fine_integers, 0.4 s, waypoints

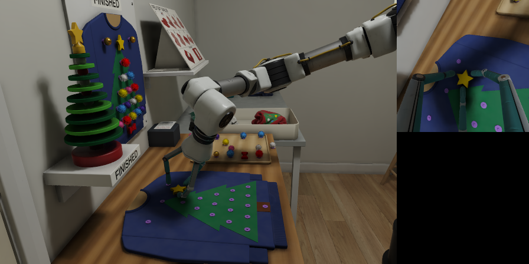R 672 -16 855, 45 -25 -86, -88 4 -47, 45, tips 0 -30 199, 26 15 200, -24 14 198. Base. Camera 466 717 1281, 17 -93 -32, -98 -16 -6
67227,-1588,85466,-19309,21316,-7445,4550,0,-2959,19926,2582,1529,19966,-2414,1387,19845,0,0,0

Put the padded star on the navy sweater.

67350,-1710,85631,-19162,22538,-5382,5566,0,-3159,19926,2782,1629,19966,-3532,2093,20123,0,25,0
